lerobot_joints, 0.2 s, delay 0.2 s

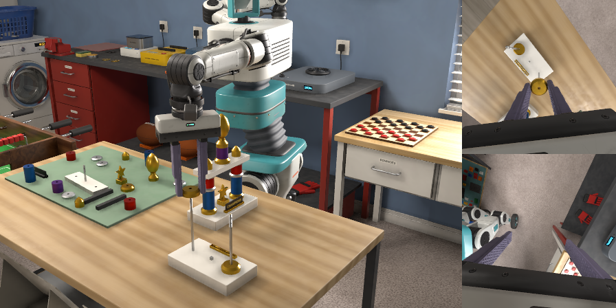R joints 105 6 68 127 65 97 43, 138 -507 1093, 0 0 -100, 0 -100 0, 128. L joints 71 141 -87 57 -72 90 -130, -151 752 1044, 0 0 -100, 72 69 0, 40. Torso joints 395. Base. Camera -684 1619 1506, 42 -84 -35, -90 -44 -1
{"right_j1.pos": 105.2, "right_j2.pos": 5.9, "right_j3.pos": 67.5, "right_j4.pos": 126.8, "right_j5.pos": 65.3, "right_j6.pos": 96.9, "right_j7.pos": 42.8, "right_grip.pos": 100, "left_j1.pos": 70.9, "left_j2.pos": 141.3, "left_j3.pos": -87.3, "left_j4.pos": 57.5, "left_j5.pos": -72.4, "left_j6.pos": 89.9, "left_j7.pos": -129.6, "left_grip.pos": 31, "t1.pos": 395.5, "forward.pos": 0.0, "left.pos": 0.0, "turn_left.pos": 0.0}

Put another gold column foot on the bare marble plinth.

{"right_j1.pos": 105.2, "right_j2.pos": 5.9, "right_j3.pos": 67.5, "right_j4.pos": 126.8, "right_j5.pos": 65.3, "right_j6.pos": 96.8, "right_j7.pos": 42.8, "right_grip.pos": 100, "left_j1.pos": 72.0, "left_j2.pos": 141.5, "left_j3.pos": -88.5, "left_j4.pos": 58.5, "left_j5.pos": -72.8, "left_j6.pos": 88.8, "left_j7.pos": -129.0, "left_grip.pos": 0, "t1.pos": 395.5, "forward.pos": 0.0, "left.pos": 0.0, "turn_left.pos": 0.0}
